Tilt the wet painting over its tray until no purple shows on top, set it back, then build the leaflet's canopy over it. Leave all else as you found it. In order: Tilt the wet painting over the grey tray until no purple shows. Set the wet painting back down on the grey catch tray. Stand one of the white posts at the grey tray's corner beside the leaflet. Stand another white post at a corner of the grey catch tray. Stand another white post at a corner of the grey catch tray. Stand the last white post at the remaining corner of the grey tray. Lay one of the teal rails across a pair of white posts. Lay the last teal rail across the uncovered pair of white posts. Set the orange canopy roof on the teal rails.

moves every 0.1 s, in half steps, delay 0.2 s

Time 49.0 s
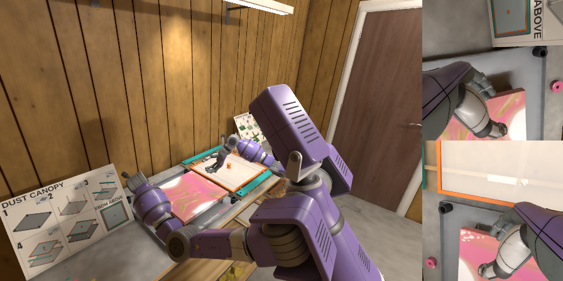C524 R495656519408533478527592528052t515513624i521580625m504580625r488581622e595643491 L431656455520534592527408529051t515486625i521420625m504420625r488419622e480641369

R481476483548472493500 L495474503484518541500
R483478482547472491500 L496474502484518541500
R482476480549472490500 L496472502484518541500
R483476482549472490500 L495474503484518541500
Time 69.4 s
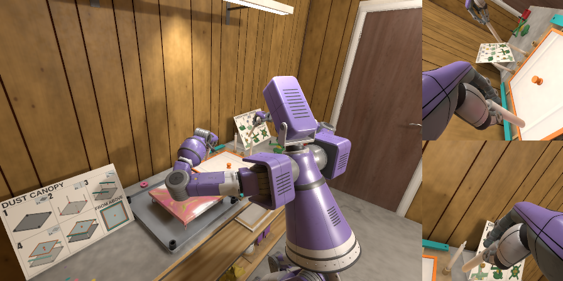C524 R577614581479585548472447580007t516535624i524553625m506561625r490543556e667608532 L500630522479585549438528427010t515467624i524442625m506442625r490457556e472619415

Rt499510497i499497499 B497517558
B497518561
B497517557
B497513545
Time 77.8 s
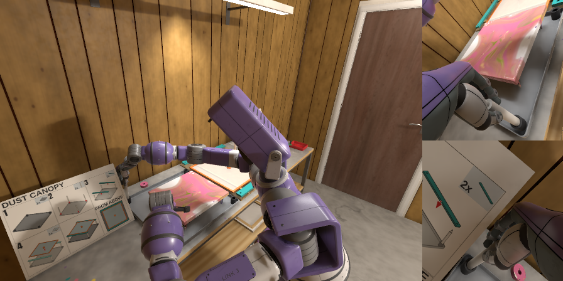C524 R388662479498600498417500556008t516534624i523553625m506560625r490543556e484617476 L462662408498600497510497401010t515467624i523442625m506442625r490457556e484628316

Rt500498500i500503500m500502500 Lt500501500i500498500m500497500
Rt500498500i500503500m500503500 Lt500502500i500497500m500497500
Rt499495500i500508500m500506500r500499501 Lt500505500i500493500m500493500r500501501
Rt499488499i500515500m500511500r500499505 Lt500511500i500488500m500488500r500501505
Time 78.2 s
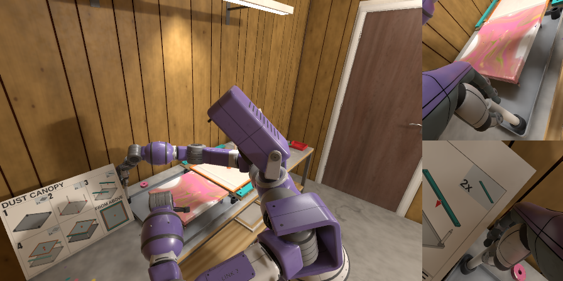C524 R388662480499600498418500557012t517532624i524555625m506561625r490543556e484617476 L462662408498600497510497401014t515469624i524440625m506440625r490457556e484628316

Rt499488499i500515500r500497507 Lt500508500r500503507
Rt499493500m500506500r500498507 Li500493500r500502507
Rt499499500r500499505 Lr500501505
Rr500500503 Lt500501500r500500503
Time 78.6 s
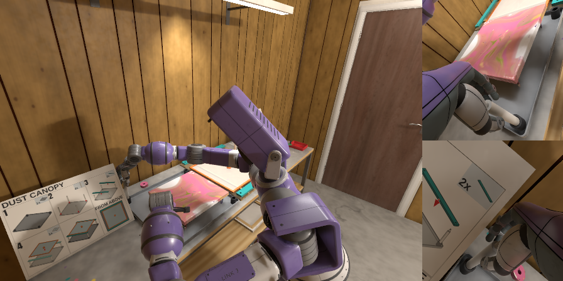C524 R388662480499600498418500557036t515520624i524570625m506572625r490541561e484617476 L462662408498600497510497401035t515478624i524429625m506428625r490459561e484628316

R500498500t500501500r500500502 L500496500r500500502
R500486500 L500484500
R500466500 L500466500e494476501
R500436500 L500438500e490460502
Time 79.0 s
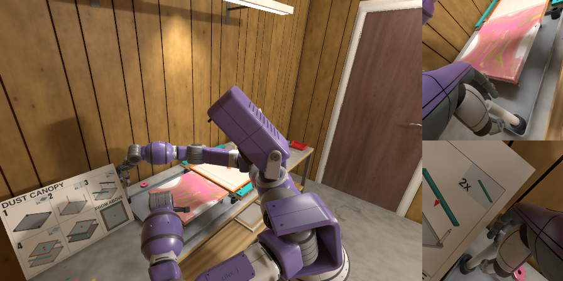C524 R388662480499600498418500557037t515520624i524573625m506573625r490540566e484616476 L462662408498600497510497401037t515479624i524427625m506427625r490460566e484627316

R503416496 L496420495501500502500
R512406492503494507500 L486414484502500508500
R525414484509486514500e531474556 L472428469502500514500
R542428480513480523500 L455450451507498523500
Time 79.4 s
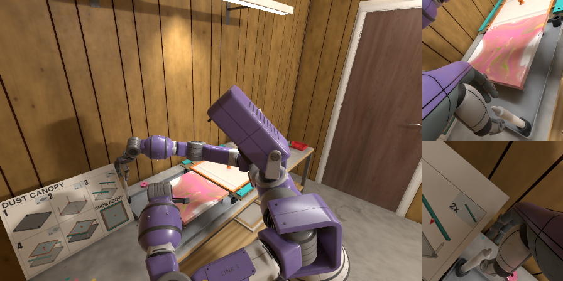C524 R388647479498600498417499556037t515520624i524573625m506573625r490540566e485610478 L461648407497600497510498401037t515479624i524427625m506427625r490460566e482619316

R554440470515474528500 L440468438508498532500
R563446466517472532500 L431478429510496535500
R564448463518470534500 L427480424511496537500
R565448465519468535500 L427480424509496538500e542506438
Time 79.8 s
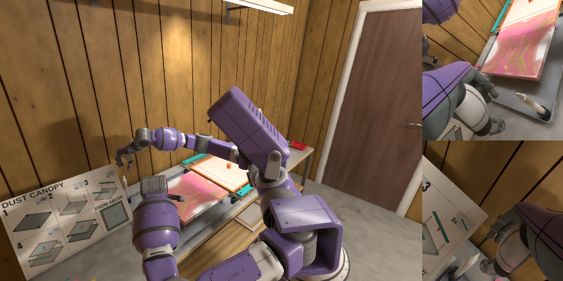C524 R395634476483598506412482544037t515520624i524573625m506573625r490540566e493609491 L452639398481598501511503401037t515479624i524427625m506427625r490460566e485617309

R565448465519468535500 L426482422509498538500e542506445
R567448464519468535500 L426480422510498540500
R563450466519468535500 L428482423509496538500
R554456470516472530500 L438484434509496533500
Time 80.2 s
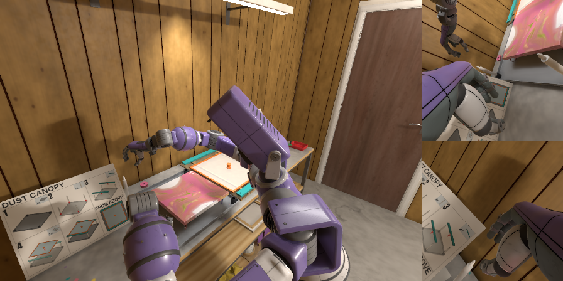C524 R408622469456589512413455520037t515520624i524573625m506573625r490540566e508610504 L436634382456589507511513402037t515479624i524427625m506427625r490460566e493618296

R543466478513478523500 L450488451507498525500
R524482486509486514500 L471494472502498514500
L489498490501498506500
hold
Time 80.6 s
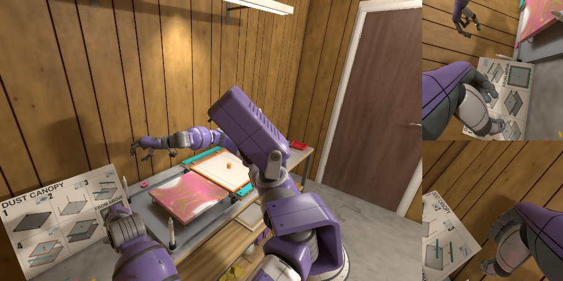C524 R419612462436576512424436497037t515520624i524573625m506573625r490540566e519610511 L422630369436576511509522403037t515479624i524427625m506427625r490460566e500622289

R498500501
hold
hold
hold
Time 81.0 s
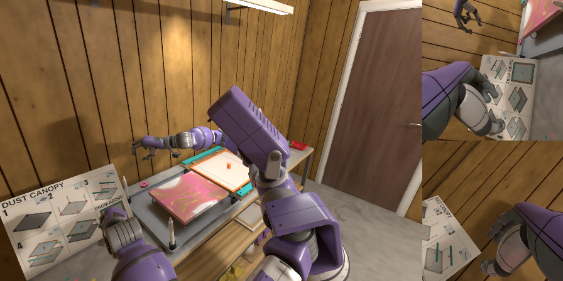C524 R420612462434574511425434495037t515520624i524573625m506573625r490540566e521610512 L420630367434574511509523403037t515479624i524427625m506427625r490460566e501622289

L501502502
hold
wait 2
B499498496
B495493485
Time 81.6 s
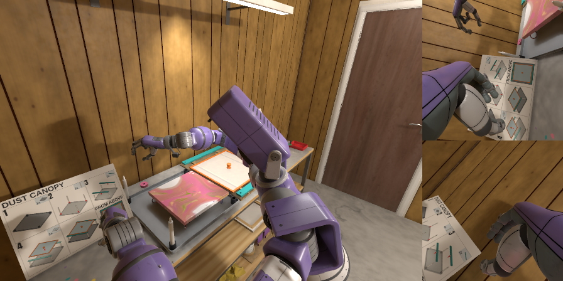C524 R420611462434574511425434495037t515520624i524573625m506573625r490540566e521610512 L420630368434574511509523403037t515479624i524427625m506427625r490460566e501622289

B489486468
B483478451
R506498508498500501500 B479473439
B477470433
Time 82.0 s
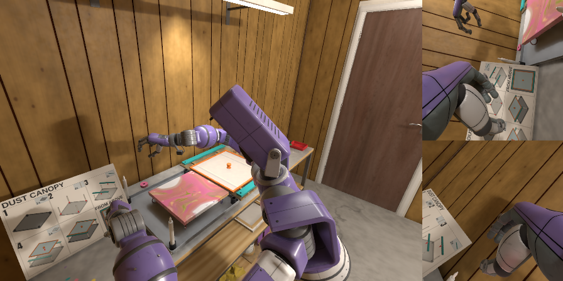C524 R427612474435574515425434499037t515520624i524573625m506573625r490540566e528610517 L422630380435574515503523403037t515479624i524427625m506427625r490460566e499622295

B477470434
B479473440
B484479452
B490487469
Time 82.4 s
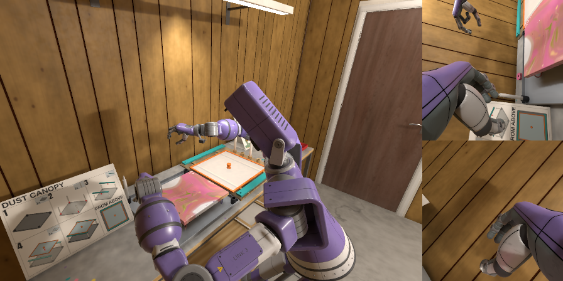C524 R455611512439574527426434514037t515520624i524573625m506573625r490540566e561610534 L432630421439574527484522404037t515479624i524427625m506427625r490460566e491622321

B496494485
R493502494 B498495490
B497490481
B495482466
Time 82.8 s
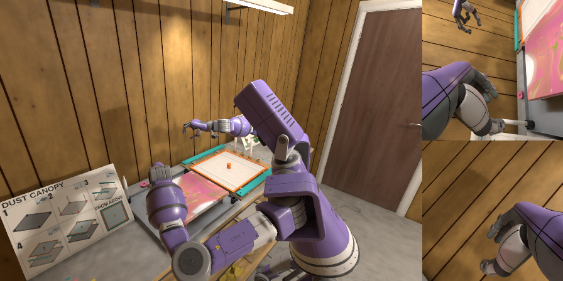C524 R470611526441574532428434520037t515520624i524573625m506573625r490540566e581610541 L439630437441574532477522405037t515479624i524427625m506427625r490460566e489622336

B492474452
B490469444
B489468440
B489468440
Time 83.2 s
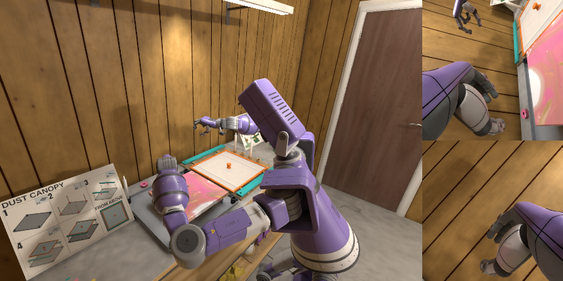C524 R491612549446574539431434529037t515520624i524573625m506573625r490540566e604610549 L449630464446574540465523409037t515479624i524427625m506427625r490460566e486622358

B491472446
B492476454
B494482466
B497490482
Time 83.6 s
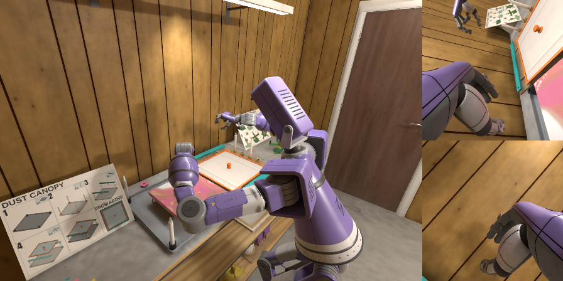C524 R520612571452574547436434539037t515520624i524573625m506573625r490540566e627610553 L466630493452574547452522415037t515479624i524427625m506427625r490460566e486622379

B500495491
B501494487
B501486474
B500478460
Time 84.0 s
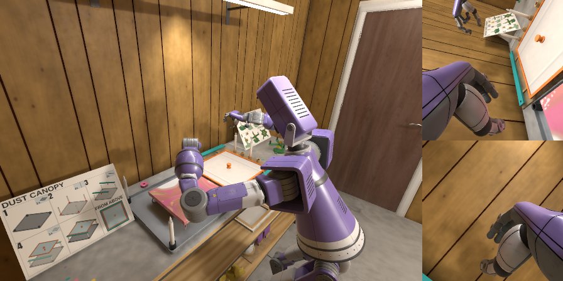C524 R531611577454574549438434542037t515520624i524573625m506573625r490540566e641610555 L473630503455574550447522418037t515479624i524427625m506427625r490460566e488622391

B500471449
B500468443
B500467441
B500469444
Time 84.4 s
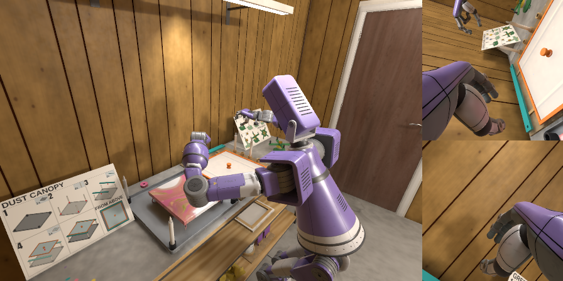C524 R560612596462574555445434551037t515520624i524573625m506573625r490540566e666610557 L492630531463574556436523427037t515479624i524427625m506427625r490460566e490622418

B501472448
B501477458
B500484471
B500492485
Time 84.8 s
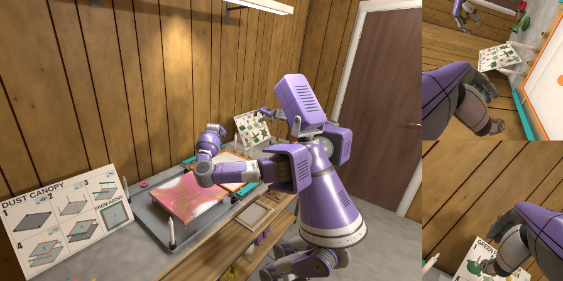C524 R590612609470574560452434558037t515520624i524573625m506573625r490540566e686610557 L514630554470574560426522436037t515479624i524427625m506427625r490460566e495622440

B501495490
B504492483
B507484468
B509475453
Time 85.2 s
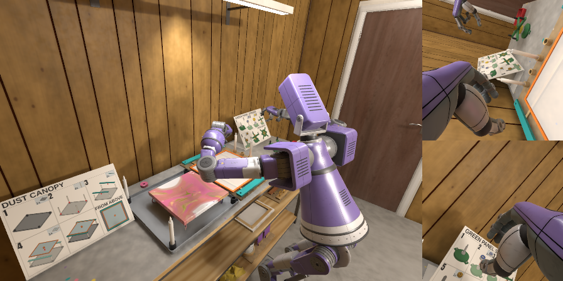C524 R602611613474574562456434561037t515520624i524573625m506573625r490540566e699610555 L523630562474574562423523441037t515479624i524427625m506427625r490460566e499622453

B510469443
B511467438
B512467437
B511470442
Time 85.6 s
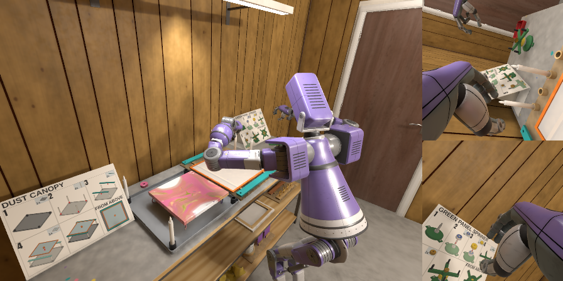C524 R631612624482574565464434566037t515520624i524573625m506573625r490540566e715610553 L546630584483574565416523452037t515479624i524427625m506427625r490460566e506622473

B509475452
B506482465
B503490481
hold
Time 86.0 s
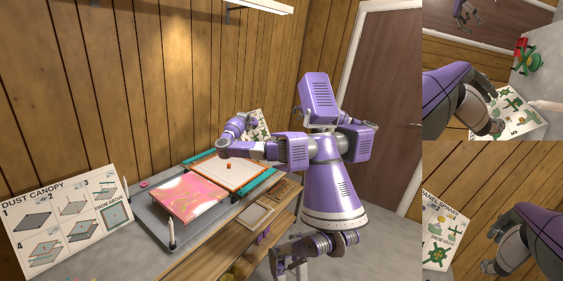C524 R669612631493574567476434571037t515520624i524573625m506573625r490540566e743610546 L578630606494574567408522466037t515479624i524427625m506427625r490460566e522622507

hold
hold
hold
hold
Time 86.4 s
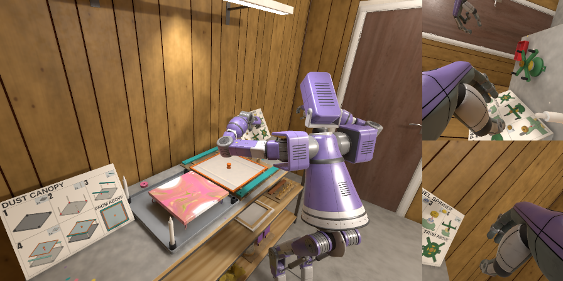C524 R671612630494574567477434571037t515520624i524573625m506573625r490540566e745610545 L580630606494574567408523467037t515479624i524427625m506427625r490460566e523622509

hold
hold
R478506495495496498500 L493502508496492497500
R453512489489490496500 L487504515490484494500
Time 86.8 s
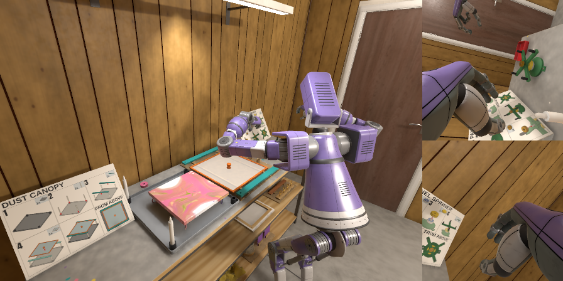C524 R671612630494574567477434571037t515520624i524573625m506573625r490540566e744610545 L580630606494574567408523467037t515479624i524427625m506427625r490460566e523622509

R425520482485484492500 L480504523484478490500
R408524479482480491500 L473506528482472486500
R399526477480478490500e443492553 L471508532481468487500
R396528476478478491500e437490554 L469508532481466487500
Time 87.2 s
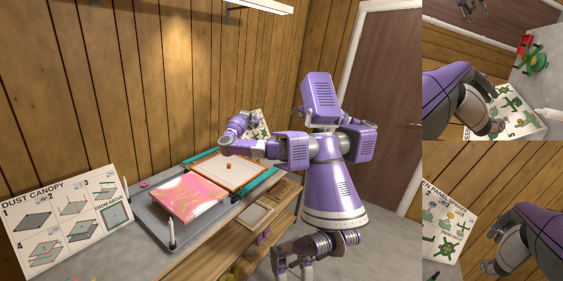C524 R657616626491581558466443575037t515520624i524573625m506573625r490540566e738610552 L576631610491581558416525452037t515479624i524427625m506427625r490460566e525621512

R396528476477478489500e433492551 L471506532480466485500
R393528475477478489500e422490550 L469506532480466485500
R393526475478478491500 L469506532481466487500
R393530475478478491500 L469510532478466486500
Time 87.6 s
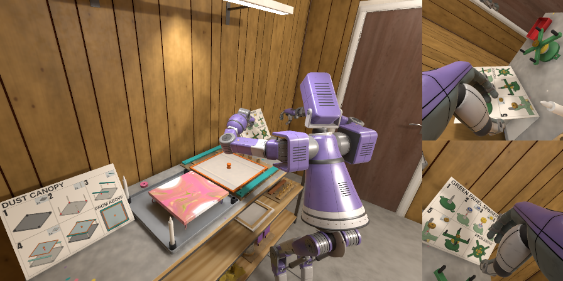C524 R635622621490590543450458576037t515520624i524573625m506573625r490540566e723608563 L569633616487590543433524429037t515479624i524427625m506427625r490460566e528619517

R397530478478478491500 L469508532480468485500
R397528478478478491500 L469506532481468487500
R396528476478478491500e408490526 L469508532481466487500
R393528475478478491500e403490519 L467508533481466487500
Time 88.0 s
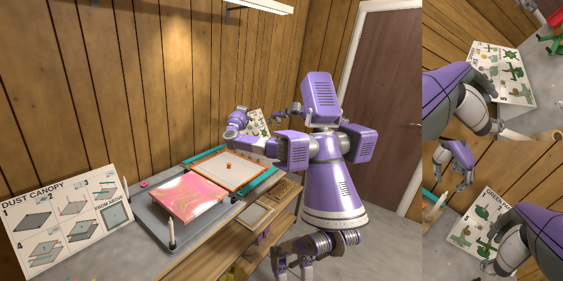C524 R613628615492596526435475572037t515520624i524573625m506573625r490540566e704607571 L562635623489596525455517412037t515479624i524427625m506427625r490460566e533617524

R394528477478478491500e398494513 L467510533481466487500
R397528478481478491500 L469508532481468487500
R406536478481480491500 L472518529481470489500
R423536483484484494500 L476520524487476491500
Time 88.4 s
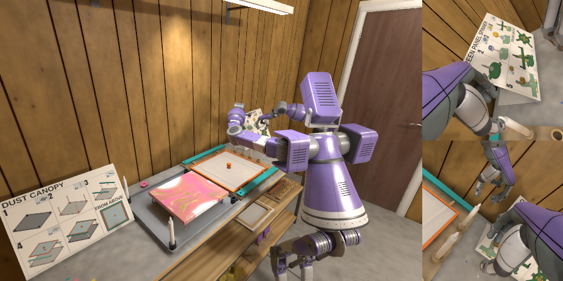C524 R593634610496599511424490565037t515520624i524573625m506573625r490540566e688606574 L556637628494599510476509403037t515479624i524427625m506427625r490460566e539614530

R451536490489490496500 L484526514490484494500
R475532494495494498500 L493524508496492497500
R492518497 L497516504
hold
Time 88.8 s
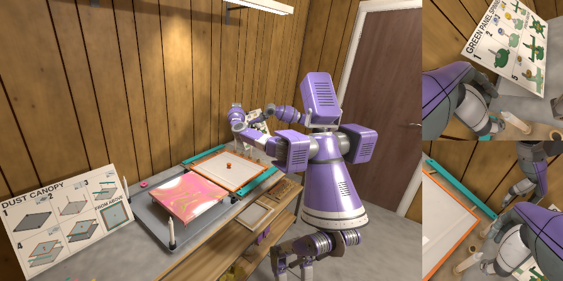C524 R579641606500600500418500557037t515520624i524573625m506573625r490540566e671608573 L552641632500600500492500400037t515479624i524427625m506427625r490460566e546611536

R500500500 L499502498500500500500
hold
L500500500
R500500500
